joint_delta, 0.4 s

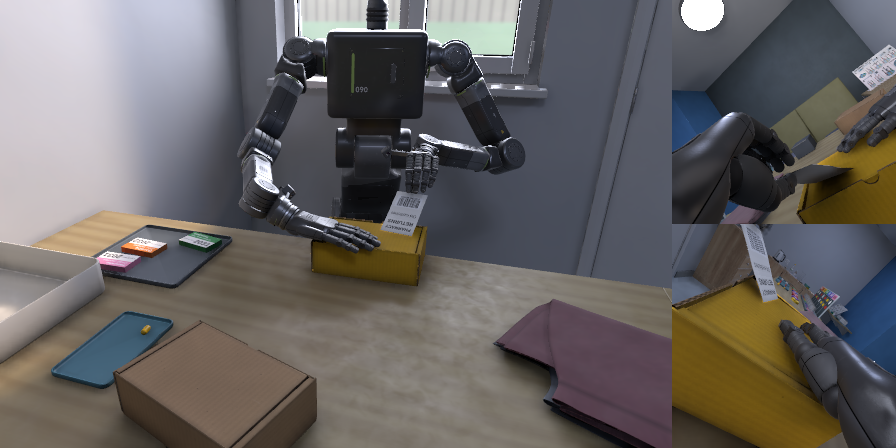R joints 44 19 -32 54 93 -65 -78, 566 -91 820, 11 39 -92, 23 89 40, 33, tips 58 101 77, 26 144 96, 4 155 100, -18 145 97, -40 123 86. L joints 12 34 -52 127 -46 -53 71, 437 79 944, 76 -15 -64, -62 12 -77, 8, tips 15 -38 123, 21 -60 125, 4 -61 125, -13 -61 121, -27 -63 109. Torso joints 326. Base. Camera 1510 -53 1321, -92 -4 -40, -4 100 0

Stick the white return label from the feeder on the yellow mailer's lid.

R501501492499486506511484t497502500i500496505m498492509r499499501l500500500 L499503501504504499498506t500506501i500500500m500500500r500501500l500500500
